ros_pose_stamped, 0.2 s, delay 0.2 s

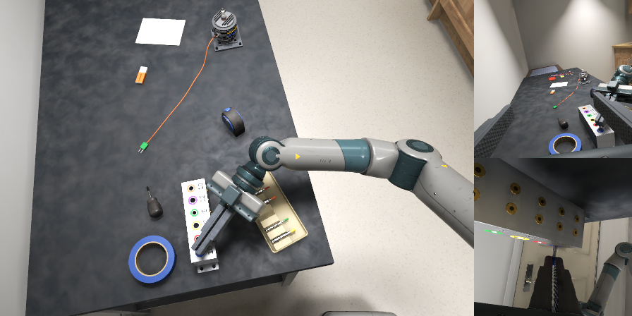R 625 74 92, -9 94 -33, -100 -10 0, 4. L 558 293 265, 78 -62 -9, -63 -78 -4, 128. Camera 417 79 898, 34 -24 -91, -70 -71 -7
right_pose: {position: {x: 0.6254, y: 0.0740, z: 0.0920}, orientation: {x: -0.603, y: 0.547, z: 0.431, w: 0.389}}
right_gripper: {position: 0.0037}
left_pose: {position: {x: 0.5577, y: 0.2934, z: 0.2649}, orientation: {x: 0.691, y: -0.258, z: 0.641, w: 0.213}}
left_gripper: {position: 0.1280}

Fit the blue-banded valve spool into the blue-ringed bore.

right_pose: {position: {x: 0.6253, y: 0.0738, z: 0.0795}, orientation: {x: -0.604, y: 0.547, z: 0.430, w: 0.389}}
right_gripper: {position: 0.0000}
left_pose: {position: {x: 0.5577, y: 0.2933, z: 0.2649}, orientation: {x: 0.690, y: -0.258, z: 0.641, w: 0.212}}
